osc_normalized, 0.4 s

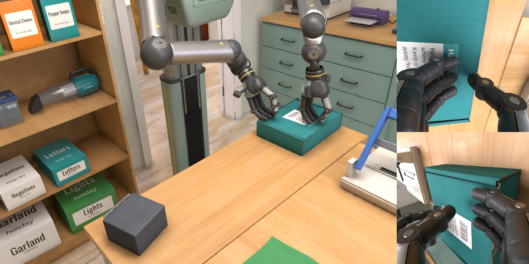R 520 -84 95, 73 3 -68, -68 -3 -73, 22, tips 0 -19 145, 23 20 147, 0 20 147, -23 20 147. L 654 -4 88, 17 1 -99, 99 4 17, 12, tips 0 15 145, 23 -15 146, 0 -15 146, -23 -14 147. Base. Camera 1220 -960 706, -67 52 -52, 64 76 -7

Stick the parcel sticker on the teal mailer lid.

[-0.007, 0.004, 0.092, 0.000, 0.000, 0.000, 0.61, 0.000, -0.011, 0.000, 0.000, -0.004, -0.003, 0.000, -0.011, -0.001, 0.000, -0.011, -0.001, -0.004, -0.003, 0.094, 0.000, 0.000, 0.000, 0.71, 0.000, 0.018, 0.000, 0.000, -0.011, 0.000, 0.000, -0.009, 0.000, 0.000, -0.019, 0.000, 0.000, 0.000, 0.000]
